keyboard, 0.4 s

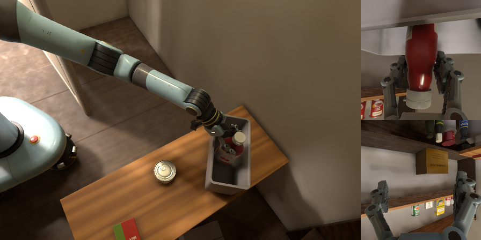R -597 781 -165, 79 50 -35, 41 1 91, 104. L 273 742 335, 69 65 -30, 40 0 92, 49. Camera 928, 9 86 49, 99 -11 0

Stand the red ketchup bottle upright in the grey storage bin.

L> a1 f39 x11
